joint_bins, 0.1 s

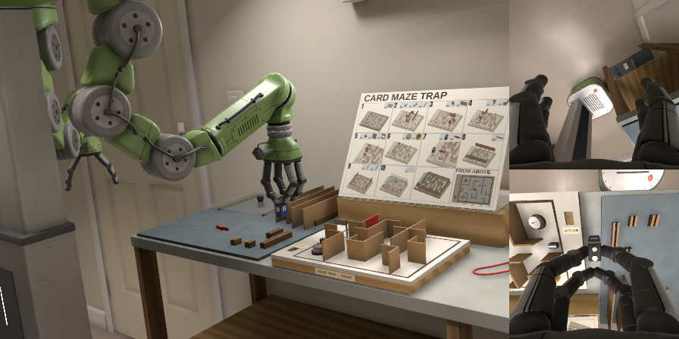R joints 15 -28 65 79 114 155 9, 412 -284 135, 1 1 -100, 0 100 1, 11, tips 18 -13 146, 18 15 146, -18 4 146, -18 -6 146. L joints 46 -25 72 65 121 147 -139, 341 467 137, 0 0 -100, 83 -55 0, 126, tips 18 74 147, 18 -74 147, -18 -74 147, -18 74 147. Torso joints 781. Base. Camera -624 -1189 462, 71 68 -18, 68 -73 -10

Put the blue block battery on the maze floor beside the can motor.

134 124 129 131 129 127 123 0 128 128 128 128 128 128 128 128 128 128 128 128 128 128 128 128 128 128 128 255 128 128 128 128 128 128 128 128 128 128 128 128 128 128 128 128
